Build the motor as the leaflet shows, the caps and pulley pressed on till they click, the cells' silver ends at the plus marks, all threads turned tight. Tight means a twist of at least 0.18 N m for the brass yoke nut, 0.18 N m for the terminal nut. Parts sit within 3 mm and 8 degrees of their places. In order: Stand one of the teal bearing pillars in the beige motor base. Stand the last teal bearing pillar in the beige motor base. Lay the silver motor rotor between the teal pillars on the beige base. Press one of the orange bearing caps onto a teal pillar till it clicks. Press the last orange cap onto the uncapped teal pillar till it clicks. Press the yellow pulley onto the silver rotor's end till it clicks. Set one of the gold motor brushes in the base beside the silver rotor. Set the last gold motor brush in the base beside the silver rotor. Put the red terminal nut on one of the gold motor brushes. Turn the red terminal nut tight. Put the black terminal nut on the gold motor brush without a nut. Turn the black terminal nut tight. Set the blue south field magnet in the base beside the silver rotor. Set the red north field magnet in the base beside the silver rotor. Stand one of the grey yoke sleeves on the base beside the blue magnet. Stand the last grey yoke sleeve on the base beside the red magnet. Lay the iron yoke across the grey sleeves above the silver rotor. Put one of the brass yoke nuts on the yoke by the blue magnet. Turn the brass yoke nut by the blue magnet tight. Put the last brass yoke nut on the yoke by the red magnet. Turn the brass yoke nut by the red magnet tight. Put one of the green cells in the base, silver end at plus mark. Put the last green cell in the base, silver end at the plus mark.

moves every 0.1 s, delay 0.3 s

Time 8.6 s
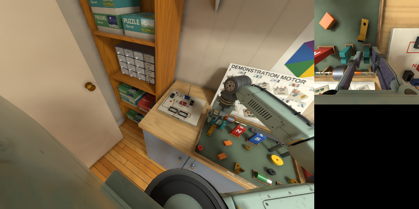C546 R580625338500600500416500554021e595570248

hold
hold
hold
hold
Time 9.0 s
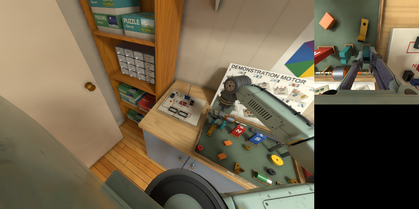C546 R580625338500600500416500554013e595570248

R500492500
R498483502
R492470510
R483460519e494477524
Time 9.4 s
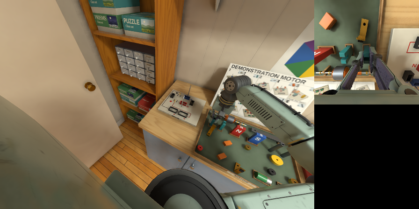C546 R580625338500600500416500554013e595570248

R473455532e489471540
R464455542e484473550
R459457548e478474557
R458462549e473477557
